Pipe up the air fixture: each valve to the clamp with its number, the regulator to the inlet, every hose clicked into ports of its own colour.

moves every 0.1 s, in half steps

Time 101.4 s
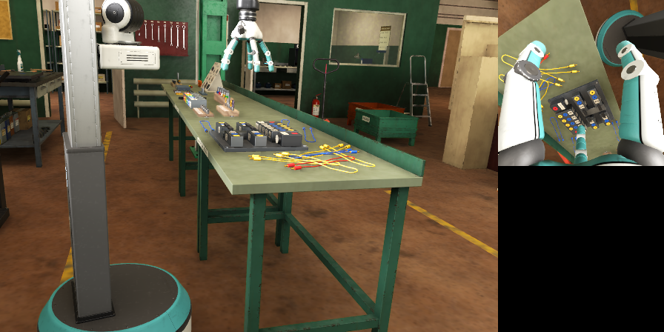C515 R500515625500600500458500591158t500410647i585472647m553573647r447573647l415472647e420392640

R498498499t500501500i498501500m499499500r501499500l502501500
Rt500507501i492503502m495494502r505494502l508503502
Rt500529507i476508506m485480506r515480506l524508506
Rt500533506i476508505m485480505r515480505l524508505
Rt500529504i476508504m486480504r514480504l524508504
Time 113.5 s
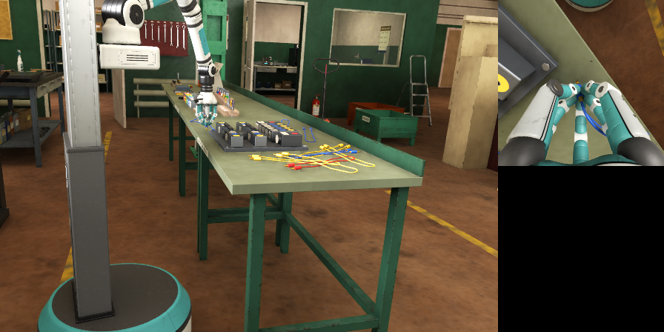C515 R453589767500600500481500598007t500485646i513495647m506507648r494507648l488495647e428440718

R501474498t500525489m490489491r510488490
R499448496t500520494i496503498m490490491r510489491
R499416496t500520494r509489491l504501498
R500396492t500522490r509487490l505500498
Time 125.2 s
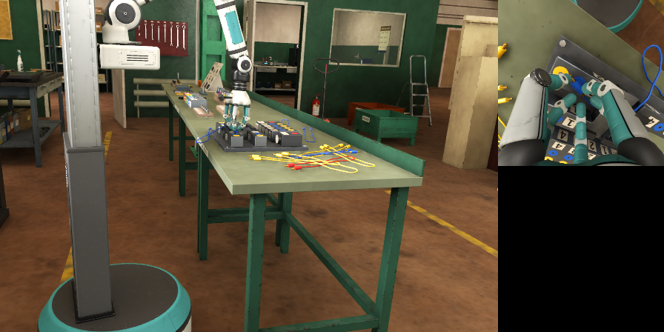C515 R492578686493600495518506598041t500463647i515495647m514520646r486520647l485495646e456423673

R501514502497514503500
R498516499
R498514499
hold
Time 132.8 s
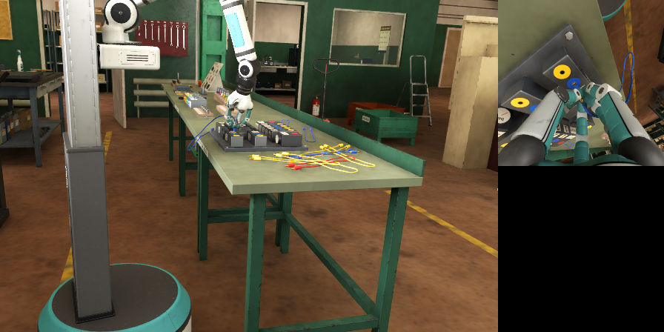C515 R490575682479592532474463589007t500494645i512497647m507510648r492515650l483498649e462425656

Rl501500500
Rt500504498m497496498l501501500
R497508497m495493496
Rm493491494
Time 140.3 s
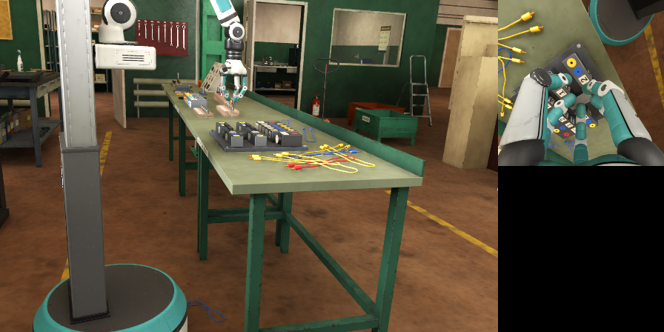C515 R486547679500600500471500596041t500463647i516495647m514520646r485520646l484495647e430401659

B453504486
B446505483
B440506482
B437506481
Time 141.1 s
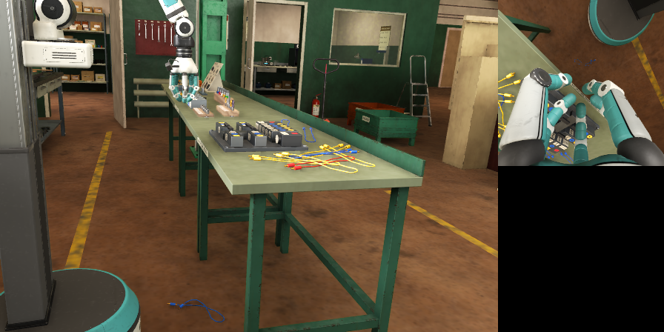C515 R443547653500600501481500598041t500463647i516495647m514520646r485520646l484495647e383401638

B447505483
B455504486
B464503489
B473502492
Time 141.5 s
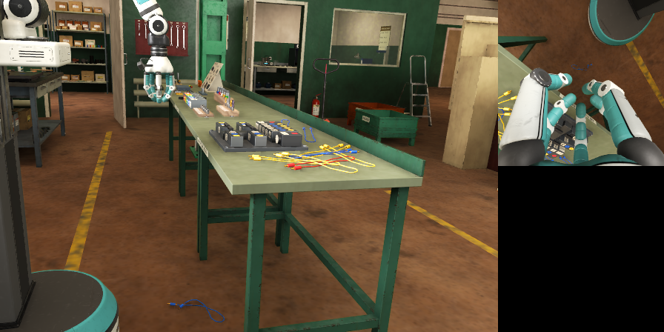C515 R421547642500600501486500599041t500463647i516495647m514520646r485520646l484495647e364401631

B484501495
hold
hold
B500500500
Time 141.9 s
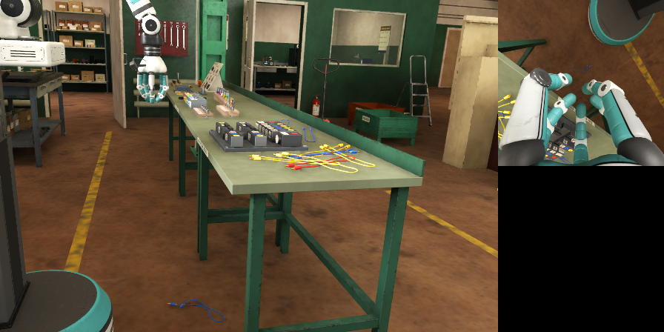C515 R417547640500600501487500599041t500463647i516495647m514520646r485520646l484495647e360401629

R500502498
R494504497e500508500
R494510497e498514500
R498518498e500522500
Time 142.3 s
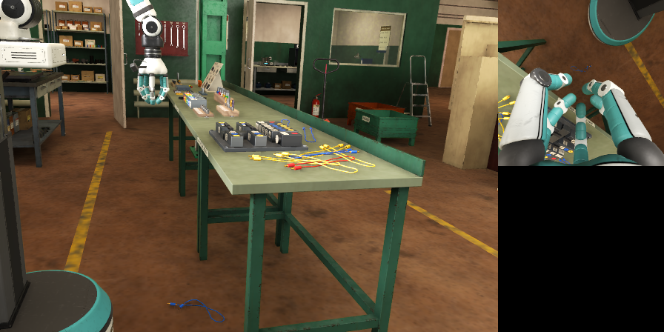C515 R417549640500600500487500599041t500463647i516495647m514520646r485520646l484495647e359403629

R500526498e500528500
R498532498e500534500
R498536498e500538500
R498540498e502542500
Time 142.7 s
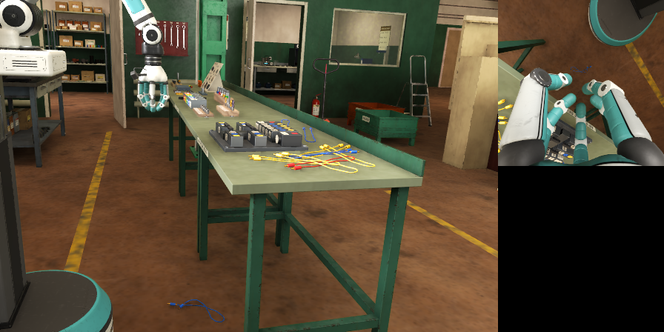C515 R417556640500600500487500599041t500463647i516495647m514520646r485520646l484495647e360410629

R498548498e506546501
R498550498e508546501
R498544498e504542500
R498538498e500540500
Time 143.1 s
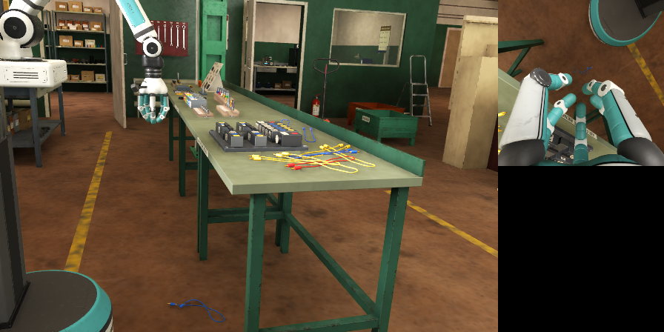C515 R417567640500600500487500599041t500463647i516495647m514520646r485520646l484495647e361420629

R498536500e498540500
R498540500e500542500
R498542498e502542500
R498538498e500540500
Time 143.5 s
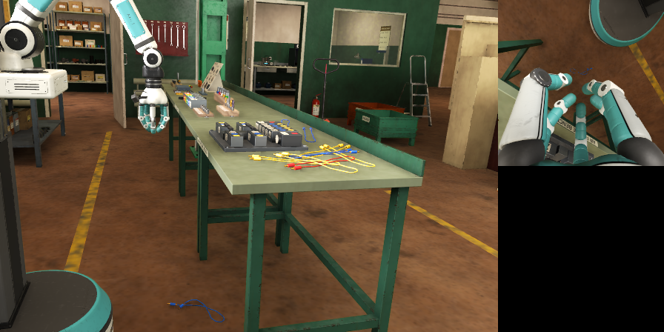C515 R417576640500600500487500599041t500463647i516495647m514520646r485520646l484495647e361429630

R498534498e498538500
R498538498e500540500
R498540498e500542500
R498542498e500542500
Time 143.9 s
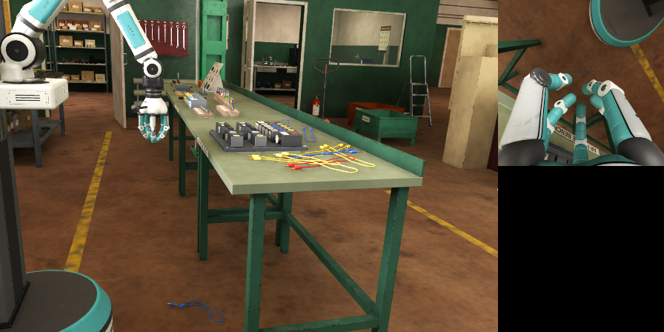C515 R417584640500600500487500599041t500463647i516495647m514520646r485520646l484495647e361438629

R498538498e500542500
R498538498e500540500
R498536500e500540500
R498538500e500540500
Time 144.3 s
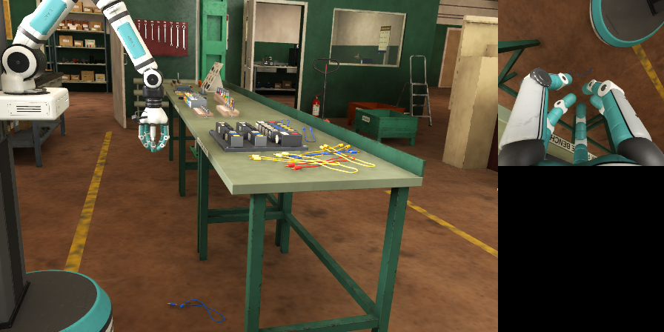C515 R417593640500600500487500599041t500463647i516495647m514520646r485520646l484495647e361446629

R498540498e502542500
R498540498e502542500
R500538498e500540500
R500538498e500540500
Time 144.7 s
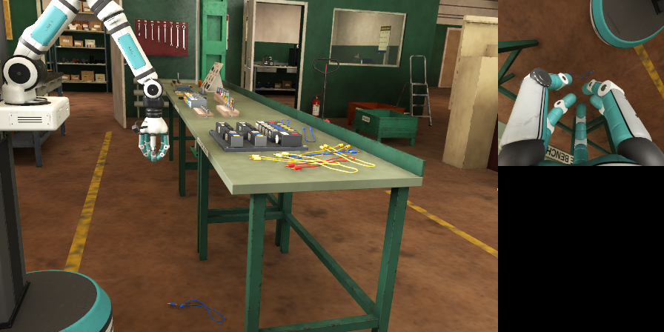C515 R417601640500600500487500599041t500463647i516495647m514520646r485520646l484495647e361455629

R498538498e500540500
R498536500e498540500
R498538500e500542500
R498542498e502542500
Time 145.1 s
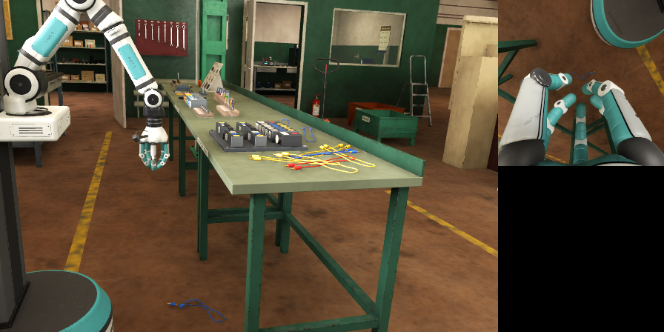C515 R417611640500600500487500599041t500463647i516495647m514520646r485520646l484495647e360464630

R498540498e502542500
R498540498e500542500
R498540498e500542500
R498540498e500542500
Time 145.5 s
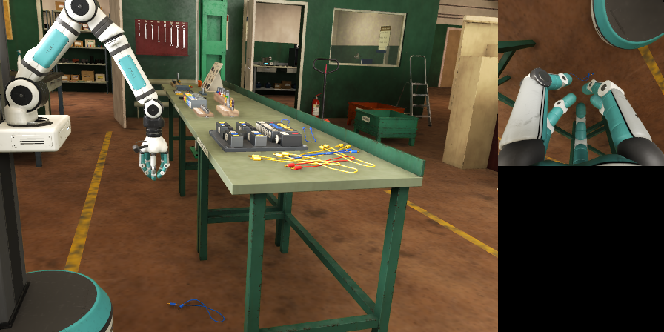C515 R417621640500600500487500599041t500463647i516495647m514520646r485520646l484495647e361474629

R500538500e500542500
R500540500e500542500
R498540498e500542500
R498540498e500542500
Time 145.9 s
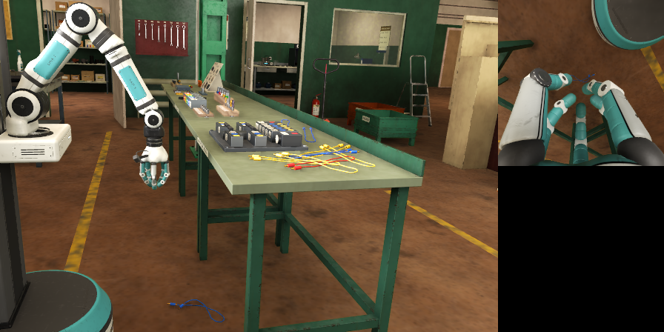C515 R417629640500600500487500599041t500463647i516495647m514520646r485520646l484495647e361483629

R498540498e500542500
R500540500e500542500
R500540500e502542500
R498540498e502540500
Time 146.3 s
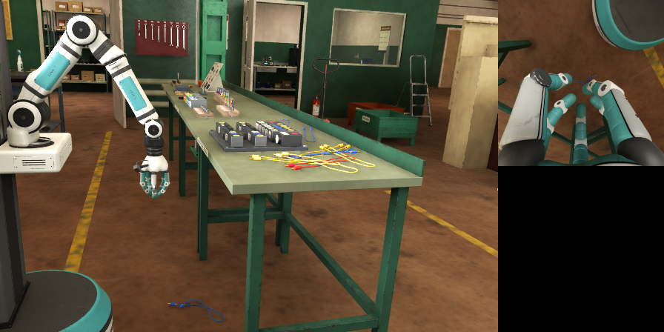C515 R417639640500600500487500599041t500463647i516495647m514520646r485520646l484495647e361492630

R498536498e498538500
R498530498e492536499
R498522500e492530499
R498516500e496520500
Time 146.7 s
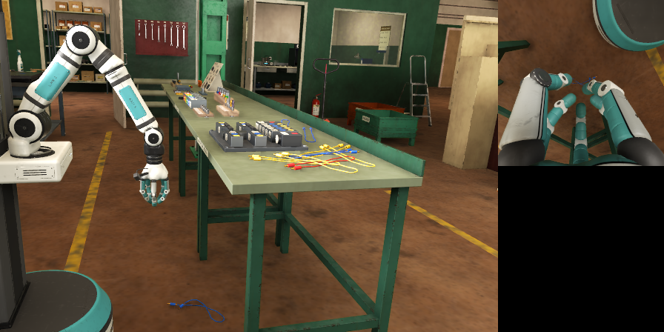C515 R417646640500600500487500599041t500463647i516495647m514520646r485520646l484495647e359500629

R500510498e500512500
R500504498
hold
hold
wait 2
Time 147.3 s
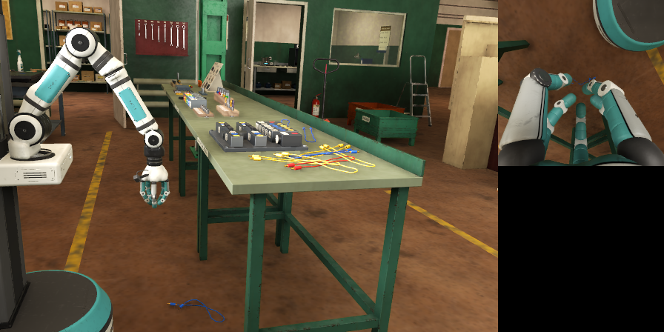C515 R417647640500600500487500599041t500463647i516495647m514520646r485520646l484495647e359501629

R500506498e502506500
R500512498e500514500
R498518500e500520500
R498524500e500526500
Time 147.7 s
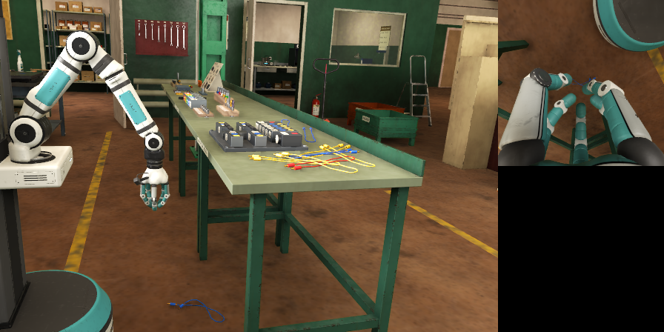C515 R417650640500600500487500599041t500463647i516495647m514520646r485520646l484495647e359504629

R498530500e500532500
R500536498e500538500
R500542498e502542500
R498548498e506546501
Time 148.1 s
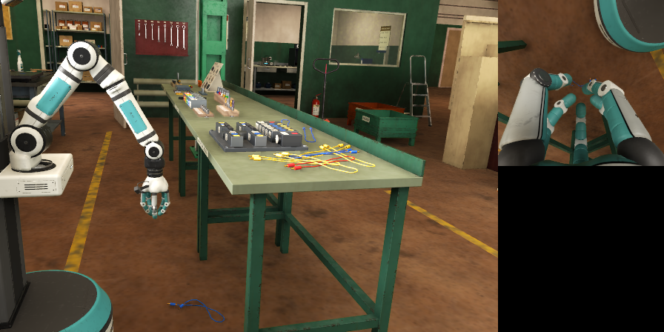C515 R417660640500600500487500599041t500463647i516495647m514520646r485520646l484495647e360512629

R498550500e508546501
R498542500e504542500
R498536498e500538500
R498536498e500538500
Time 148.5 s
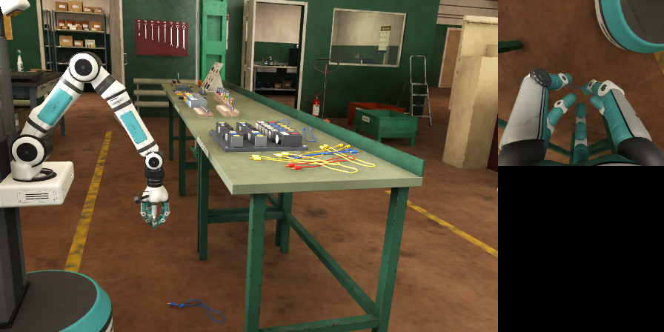C515 R417669640500600500487500599041t500463647i516495647m514520646r485520646l484495647e361521629

R500538500e502540500
R500540500e502540500
R498538498e500540500
R498538498e500540500
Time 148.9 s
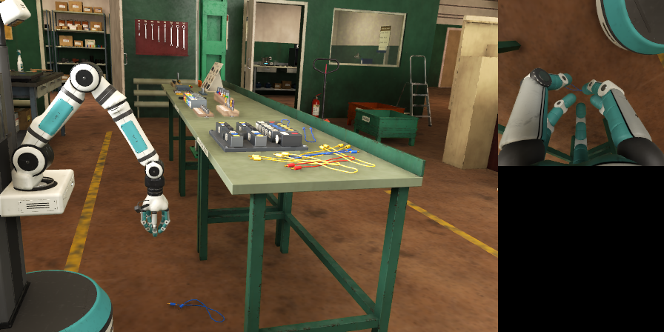C515 R417678640500600500487500599041t500463647i516495647m514520646r485520646l484495647e361530629

R498536500e500540500
R500536500e500540500
R500536498e498540500
R498540498e500542500
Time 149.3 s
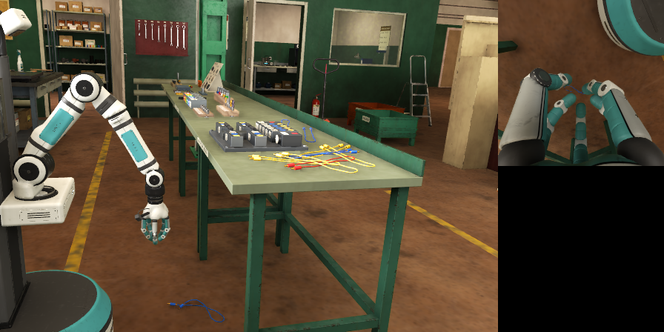C515 R417686640500600500487500599041t500463647i516495647m514520646r485520646l484495647e361538629

R498540500e500542500
R500542500e502542500
R500540500e502542500
R498540498e500540500
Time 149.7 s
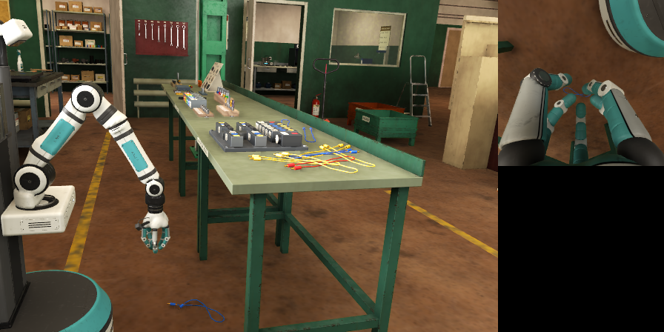C515 R417696640500600500487500599041t500463647i516495647m514520646r485520646l484495647e361548630

R498538498e498540500
R500540498e500542500
R500540500e500542500
R500538500e500542500
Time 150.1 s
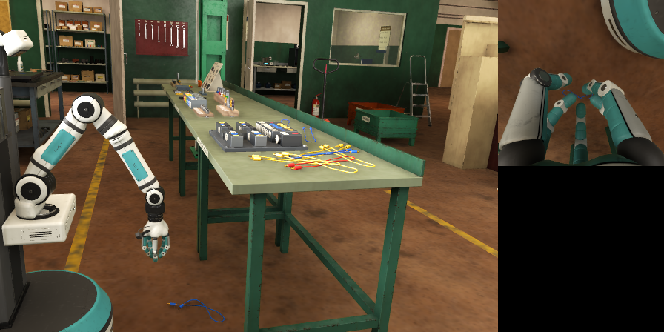C515 R417704640500600500487500599041t500463647i516495647m514520646r485520646l484495647e361557629

R498540500e500542500
R498540500e500542500
R498542500e502542500
R500538498e500540500
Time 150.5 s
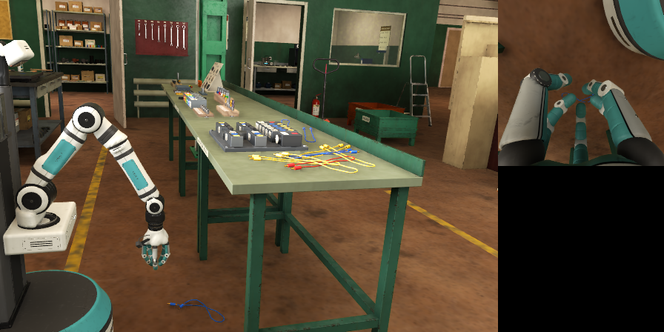C515 R417714640500600500487500599041t500463647i516495647m514520646r485520646l484495647e361566630

R500540498e500540500
R500540500e500542500
R500540500e500542500
R500538500e500540500
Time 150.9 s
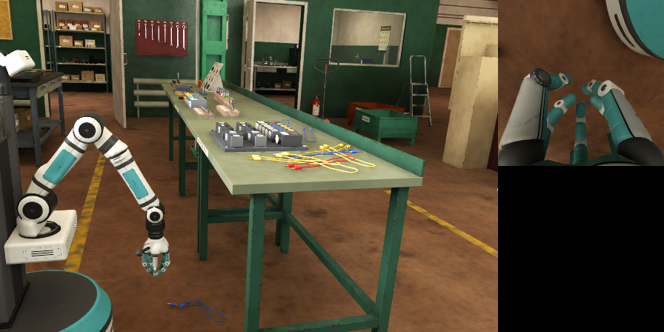C515 R417723640500600500487500599041t500463647i516495647m514520646r485520646l484495647e361575630

R498538498e500540500
R498540498e500540500
R500540500e500542500
R500538500e500542500
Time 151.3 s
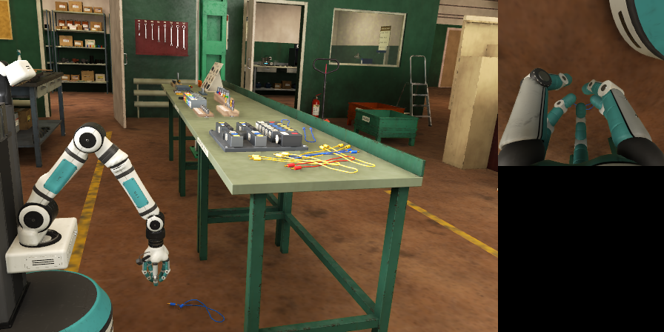C515 R417731640500600500487500599041t500463647i516495647m514520646r485520646l484495647e361584629

R500538500e500540500
R498538500e500540500
R498540500e500540500
R500538498e500540500
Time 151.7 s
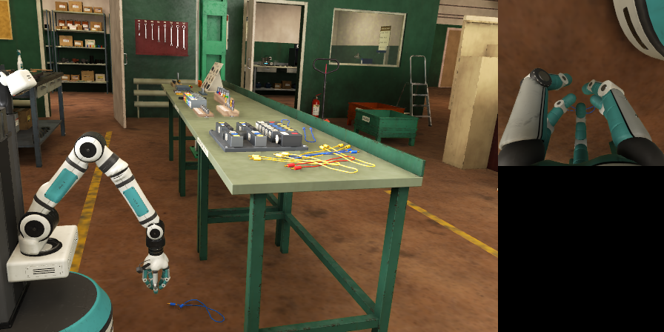C515 R417741640500600500487500599041t500463647i516495647m514520646r485520646l484495647e361593630

R500534498e496538500
R500526500e490534499
R500520500e494526499
R500512500e498516500
